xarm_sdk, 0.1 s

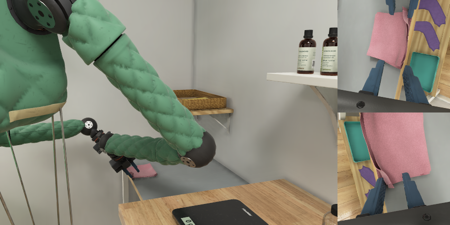R 592 34 829, 60 -8 -79, 68 -46 56, 30. L 621 161 875, 37 -61 -70, -59 42 -69, 33. Base. Camera -360 -895 1360, 78 60 -18, 61 -80 0
right.set_servo_cartesian([591.8, 34.4, 829.3, 144.6, -12.9, 65.1])
right.set_gripper_position(231)
left.set_servo_cartesian([620.9, 161.1, 874.5, -135.5, -11.6, -136.9])
left.set_gripper_position(253)
base.move(0.0, 0.0, 0.0)

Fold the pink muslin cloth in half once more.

right.set_servo_cartesian([593.1, 33.8, 828.7, 149.4, -13.7, 63.9])
right.set_gripper_position(255)
left.set_servo_cartesian([608.5, 161.8, 864.0, -129.9, -12.0, -138.7])
left.set_gripper_position(242)
base.move(-0.1, -0.1, 0.0)
